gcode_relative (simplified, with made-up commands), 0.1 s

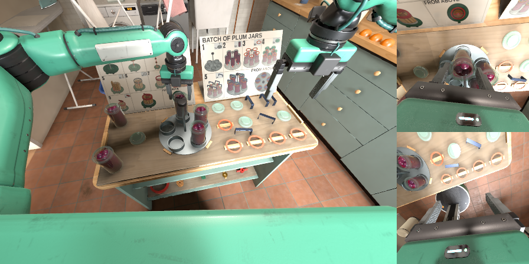R 434 -252 296, 0 0 -100, 0 -100 0, 110. L 604 62 151, 0 0 -100, -8 -100 0, 65. Camera 130 -3 540, 60 -1 -80, -2 -100 0

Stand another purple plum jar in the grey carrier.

T2 G91 G1 X-0.3 Y0.6 Z-7.6 A0.0 B0.0 C0.0 S39.6
